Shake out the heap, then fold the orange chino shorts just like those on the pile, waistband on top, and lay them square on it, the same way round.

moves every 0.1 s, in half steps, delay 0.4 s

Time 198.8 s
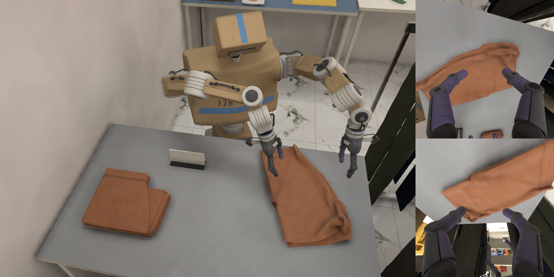C548 R556747435535593487534500594070t500456646i500543647e484684478 L617748431501598478498478402062t500539646i500461646e607690499

L479522496487530486500t500496500i500504500
L480524494487530486500t500491498i500511497
L481524493485528485500t500483494i500523491
L481526493486528484500t500497499i500505499
L484526492486530484500t500506502i500493503
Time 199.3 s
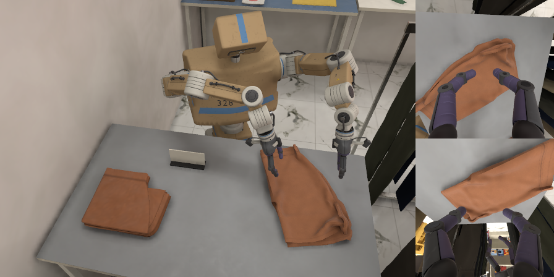C548 R556747435535593487534500594070t500456646i500543647e484684478 L613752429508594466474469408030t500523646i500477646e619687506

L484528492486530484500
L487528491485528485500i500491503
L487528491487528486500
L488528489488528485500
L489530487486530484500
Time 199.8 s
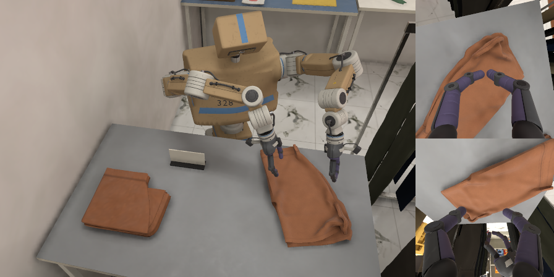C548 R556747435535593487534500594070t500456646i500543647e484684478 L609759426510588453447465423009t500514644i500489643e625690507

L490530488486528484500
L492532489485526481500
L491534486484520478500
L489540486484518474500
L491544486484516474500
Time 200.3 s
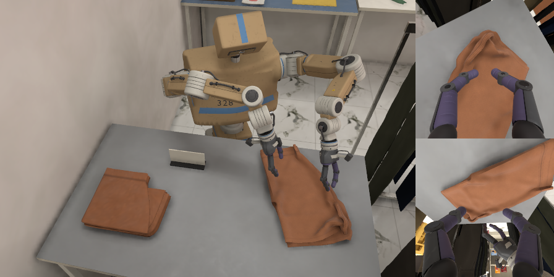C548 R556747435535593487534500594070t500456646i500543647e484684478 L606767422508581441425466443023t500520646i500480646e629694507

L491548486483514471500e491550475
L492546485483512471500e491562473
L490544484483514471500
L491538482483514473500e489552478
L492530480483512476500e491550482
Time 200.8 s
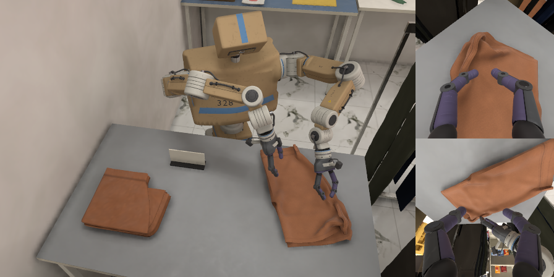C548 R556747435535593487534500594070t500456646i500543647e484684478 L605778418511570430410477463023t500520646i500480646e629701504

L499520475488508480500e494544486
L517512464e498538495
L532508456497502496500e506538501
L540504453
L540498453
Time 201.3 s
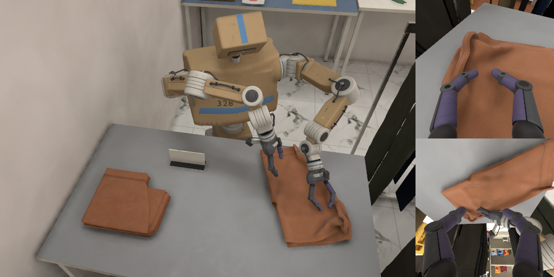C548 R556747435535593487534500594070t500456646i500543647e484684478 L603789413518556419403495475023t500520646i500480646e627714499

L536494453
L535496455
L535496455
L537498454
L540498449
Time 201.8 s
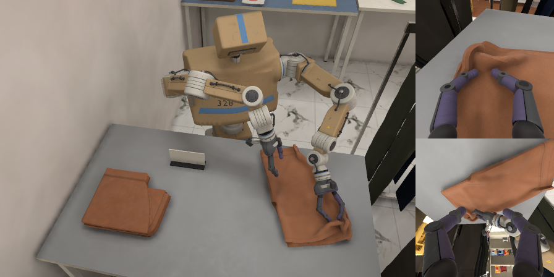C548 R557747435535593487534500594070t500456646i500543647e484684478 L611791401519553418403500477023t500520646i500480646e627721498

L543498443
L539496450
L533494463i500499501
L519482481
L505468498
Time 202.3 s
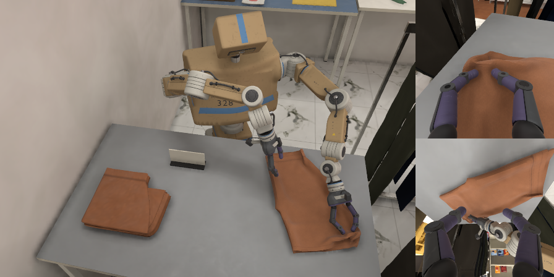C548 R556747435535593487534500594070t500456646i500543647e484684478 L621792389519553418403500477024t500521646i500480646e621726495

L501450507
L499442511
L498440512i500500499
L496452512
L496470507
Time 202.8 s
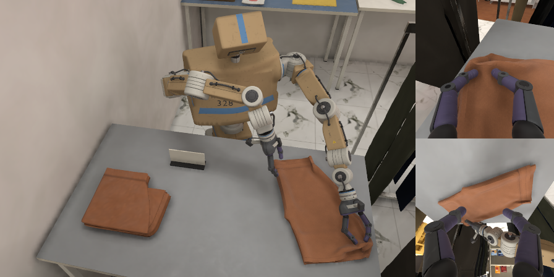C548 R556747435535593487534500594070t500456646i500543647e484684478 L628789380519553417403499478024t500521646i500480647e612733492

L497488505
hold
hold
hold
hold
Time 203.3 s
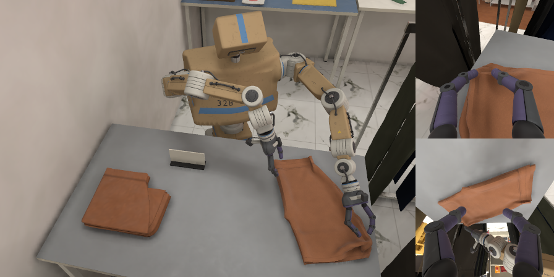C548 R556747435535593487534500594070t500456646i500543647e484684478 L628778381519553417403500477024t500521646i500480646e617723493

L497496505
hold
L497494505
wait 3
R501504498499498497500t500499500i500501500 L498490517503498504500t500513500i500488500
R504512493500498496500 L498482530507494508500t500524500i500476500
R507520490499496493500 L499472545511490514500
R509524487497496492500i500501500 L497468553515486519500i500485500
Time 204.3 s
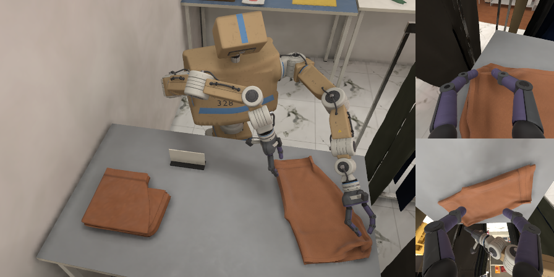C548 R556747435535593487534500594070t500456646i500543647e484684478 L628778381519553417403500477025t500521646i500480646e618722493

R512528486496494491500 L498464560518484523500
R513530484496494491500 L497466562519484524500
R515532485497494489500 L498472560520482526500
R513530484497494489500 L497478557521482524500
R512528486497494489500 L495484554519478519500
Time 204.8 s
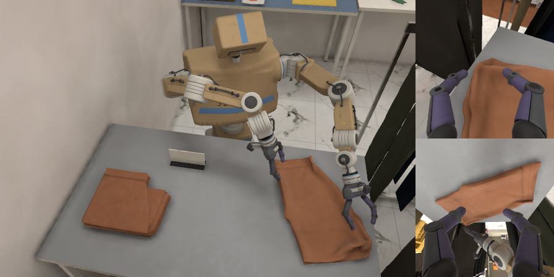C548 R559751432539591487532500595071t500456646i500543647e484687475 L628774389519560422405492471069t500543646i500458646e624715497

R509526487496494491500 L493492548517474511500
R508526488497494492500 L490498545513470505500
R508528488497496492500 L490498545513466500500
R510526489497496492500 L490500542513466498500
R509526491497496492500 L490500542513466496500
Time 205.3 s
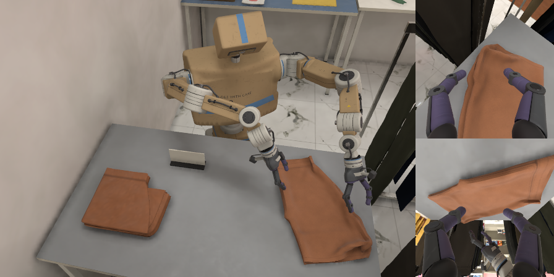C548 R563759428547587487527500596071t500456646i500544647e483694471 L628768404517575436414480454072t500544646i500456647e628706502

R508524493499496493500 L489504539513466496500
R508522493499496493500 L490506537513466496500
R508524493499496493500 L488510536513466498500
R506522492497498494500 L489514535513466498500e428508474
R505520494497498494500 L489516530511468497500e420510472
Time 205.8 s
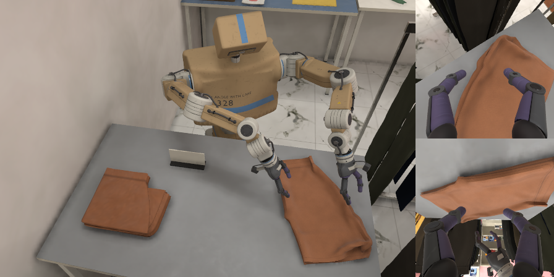C548 R566767424553584488522500598071t500456646i500544647e483701468 L627769414532581451430485430072t500544646i500456647e621703499

R502518496498498495500 L490514524509472496500e419518474
R502514496498496495500 L490516520509476496500
R501510498 L492512516508482497500
L494506511
R498498504 L498500508500498500500
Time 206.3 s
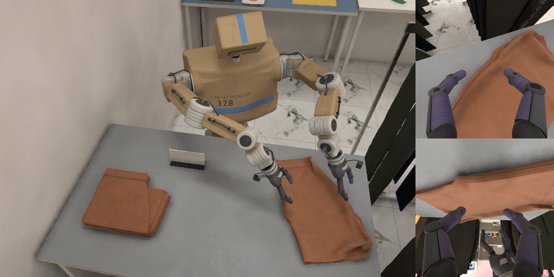C548 R569773422558581489519500598071t500456646i500544647e483707466 L625772423545584471454495411072t500544646i500456647e607703493

hold
hold
hold
B506498500
B515496500
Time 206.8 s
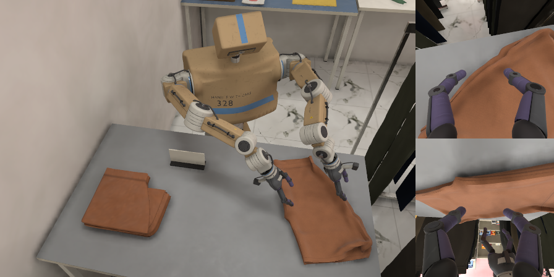C548 R570776421560579489517500598071t500456646i500544647e483710465 L623775425550585482465500406072t500544646i500456647e596708490

R498500499501500498500 B523494500
R498500499 B525494499
B521495499
B511497500
hold
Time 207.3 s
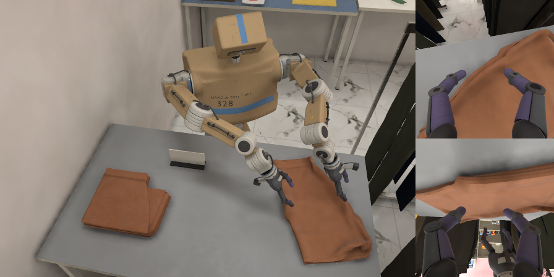C548 R570775419560579489517501598071t500456646i500544647e483710463 L623775423549585481465499406072t500544646i500456647e596708487

hold
hold
hold
hold
hold
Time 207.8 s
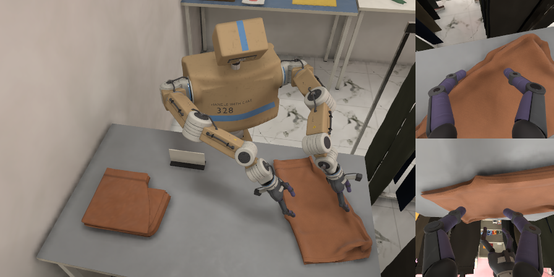C548 R570776410561579489517500598071t500456646i500544647e482709454 L623775414549585482465500406072t500544646i500456647e596707479

L499496506
hold
hold
R503502504 L498502504
R507508504 L495508502
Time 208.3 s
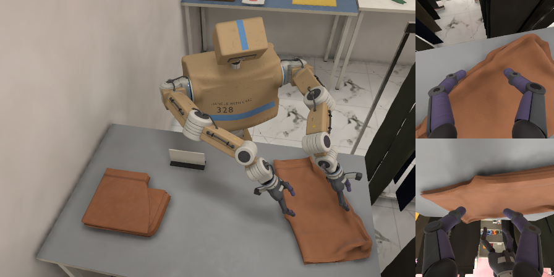C548 R569776410561579489518500598071t500456646i500544647e482710454 L623775414549585482465500406072t500544646i500456647e596708479

R512516504500502500500 L493516501
R513520505 L491520500501500503500
R515522506499504497500 L493524501
R515526506 L493526501
R512528504499502497500 L493528501499500502500
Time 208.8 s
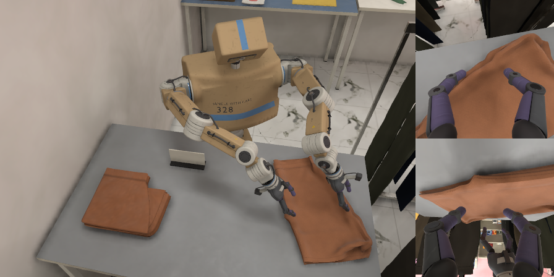C548 R570776410561579489517500598071t500456646i500544647e483711454 L623776414549585482465500406072t500544646i500456647e595709479

R507530504498502499500 L495528502501500503500
R503528504 L497530505
R500530504498502499500 L497530505
R498528504 L498528508
R496526503 L498526508
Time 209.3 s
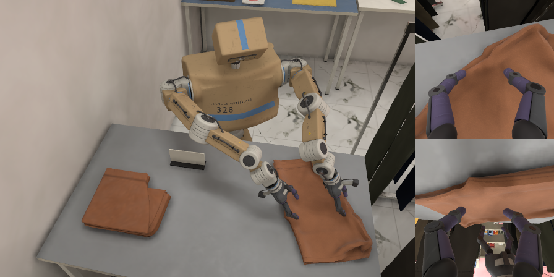C548 R575783411561578488520499598071t500456646i500544647e488716456 L621783412548586482466500406072t500544646i500456647e591715477

R496520503 L500522509
R497514505 L501514507
R497506505 L501506507
hold
hold
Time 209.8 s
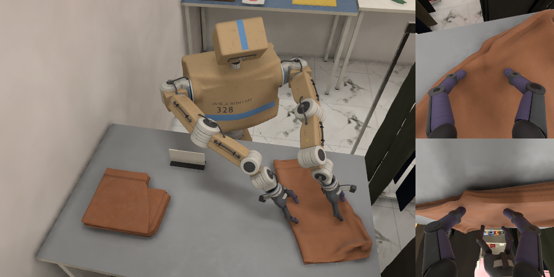C548 R575791410561578487521500598071t500456646i500544647e489722456 L620791412547586483466500406072t500544646i500456647e589721477

Rt500505500i500495500 L501502507t500495500i500505500
R498502504
Rt500505500 L499500506t500495500
Rt500505500i500495500 Lt500495500i500505500
Rt500505500 Lt500495500i500505500
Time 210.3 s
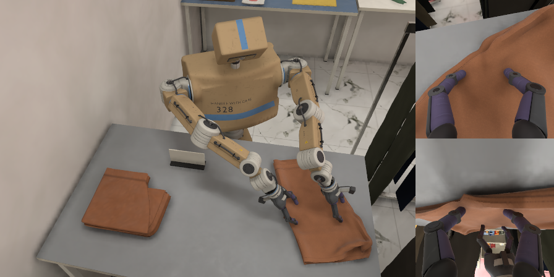C548 R575793410562577487521500598071t500455646i500543647e489723456 L620793412548586483465500406072t500545646i500456646e589723477

Rt500505500i500499500 Lt500495500i500501500
Rt500505500 Lt500495500
Rt500505500 Lt500495500
Rt500505500 Lt500495500
R497500505t500505500i500499501 Lt500495499i500508500
Rt500505500 Lt500484496i500526496
Rt500505500 Lt500474492i500541489
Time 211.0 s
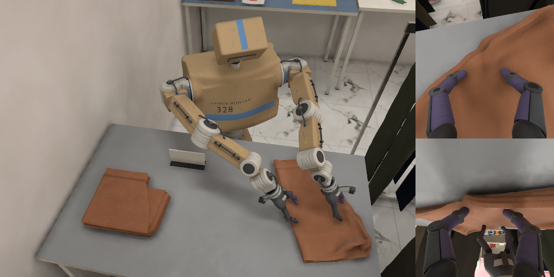C548 R575793410562577487521500598062t500464646i500543646e489723456 L620793412547586482465500406063t500537646i500457646e588723477

Rt500506500 Lt500471490i500543485
Rt500506500 Lt500476491i500533486
Rt500506500 Lt500482495i500520492
Rt500506500i500500499
R497502505t500506500 Lt500484495i500520492
Rt500507499 Lt500482492i500523489
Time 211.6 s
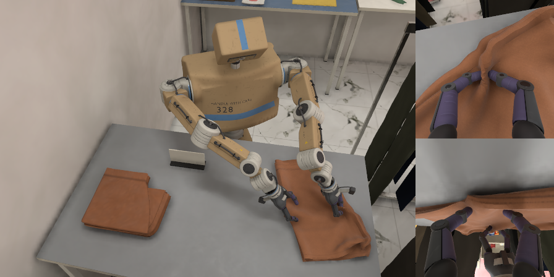C548 R575793410562577487521500598057t500469646i500543647e489723456 L620793412547586483465500406001t500511639i500493637e588723477

Rt500507499 Lt500481491i500524488
R497502505502500501500t500507500i500499501 Lt500480490i500525487
Rt500506500 Lt500479489i500526485
Rt500506500
Rt500507499 Li500527485
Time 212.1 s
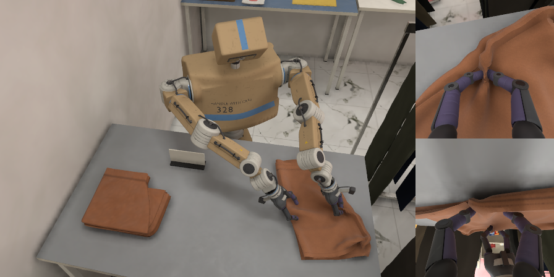C548 R575793410562577486521501598050t500476647i500543646e489723456 L620793412547586483466500406000t500509643i500492641e588723477

Rt500507499 Lt500479488
Rt500506500
Rt500505500 Lt500478488i500527484
Rt500505500
Rt500506499
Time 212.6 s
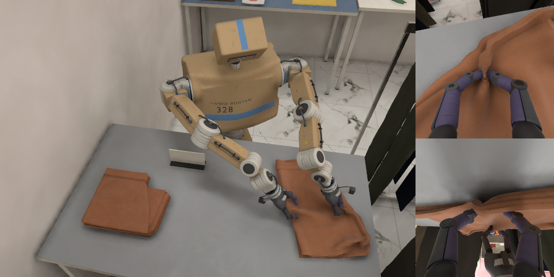C548 R575793410562578487521500598043t500484646i500543647e489723456 L620793412547586483465500406000t500509643i500492642e588723477

Rt500506499 Li500528484
Rt500506500i500499500
Rt500505500
Rt500505500 L502500510
Rt500502499i500498500
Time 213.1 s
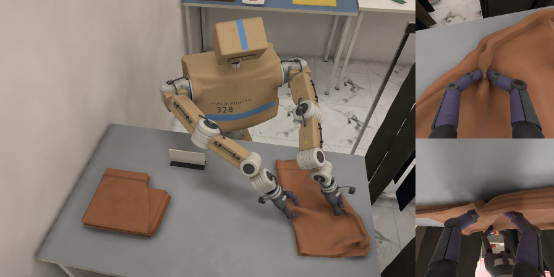C548 R575793410562578487521500598036t500490646i500543647e489723456 L620793412547586483465500406000t500509643i500492642e588723477

Rt500512494i500480498
Rt500521487i500464491
Rt500526483i500456486
Rt500521487i500463486
Rt500518489
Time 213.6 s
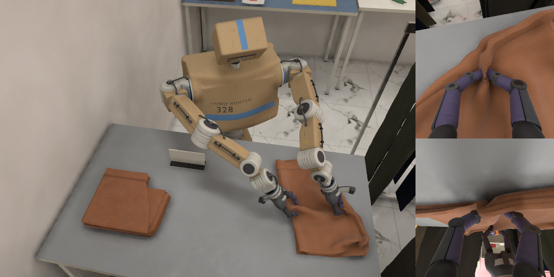C548 R575793410562578487521500598031t500496646i500543647e489723456 L620793412547586482465500406000t500509644i500492642e589722477

hold
Ri500465486
hold
R495498504 L498498508
R489492508 L493492510
R483490511i500465486 L486490511502500501500
R477490515500502504500 L477490513503500504500
R473492517501504507500t500518487 L469492516501500507500i500528483
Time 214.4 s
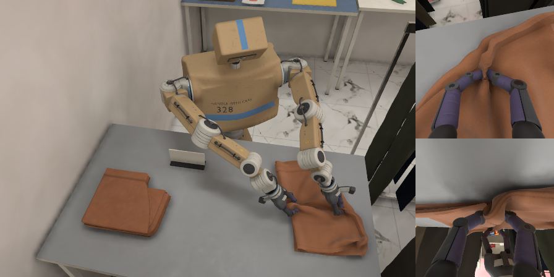C548 R576793411562578487521499598005t500507642i500528645e489724456 L620793412547586482465500406000t500509644i500492642e589722477

R469494520503504508500i500465485 L466494518503502508500
R468496522503504508500 L466494518503502511500
R464496522503504511500 L463498519503502511500
R464496522503504511500 L463496519503502511500
R463496524503504511500 L463496519503502511500
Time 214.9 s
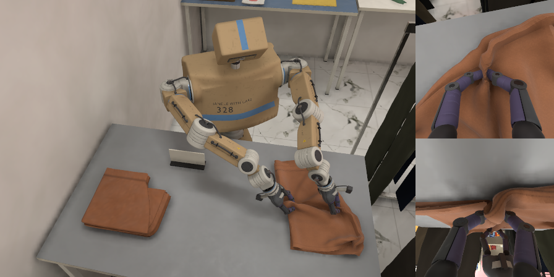C548 R572792413559579486522500597004t500506643i500528645e485720454 L616792413545588484465500406000t500509644i500492642e588721477

R463496524503504511500 L464498517506502510500e487490500
R463498524503504511500 L463498519506502510500e488488501
R461498523503504511500 L460496520503502511500
R461496523503504511500 L461496518503500511500
R458498524503506511500 L462498521505500512500
